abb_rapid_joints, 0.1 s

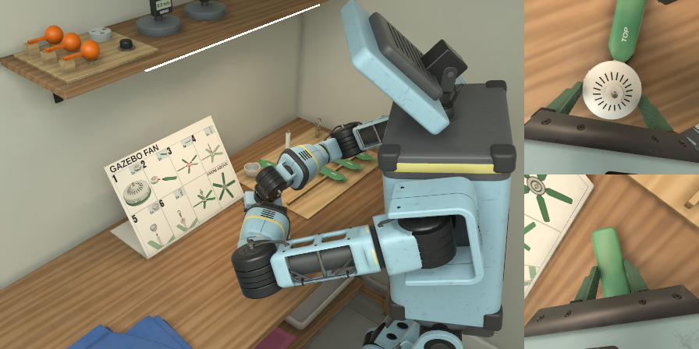R joints 59 27 -71 92 -150 91 121, 499 -180 32, 32 -25 -92, -86 -49 -17, 44. L joints 81 17 -104 96 -120 56 27, 412 -23 36, 15 -28 -95, -87 -50 1, 97. Torso joints 505. Base. Camera 81 1058 1098, 25 -79 -57, -95 -31 0
T_ROB_R: MoveAbsJ [59.2,27.3,-71.4,91.7,-149.7,91.0,121.4], vmax, fine, tool0;
T_ROB_R: g_MoveTo 44.2;
T_ROB_L: MoveAbsJ [81.4,17.0,-104.0,95.5,-119.7,56.0,27.5], vmax, fine, tool0;
T_ROB_L: g_MoveTo 97.5;
Set_torso [504.7];
Set_base [0.0,0.0,0.0];

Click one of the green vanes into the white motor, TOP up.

T_ROB_R: MoveAbsJ [59.3,28.2,-70.7,91.7,-148.6,89.8,120.1], vmax, fine, tool0;
T_ROB_R: g_MoveTo 34.2;
T_ROB_L: MoveAbsJ [81.2,16.8,-103.7,95.4,-120.4,55.3,27.9], vmax, fine, tool0;
T_ROB_L: g_MoveTo 87.5;
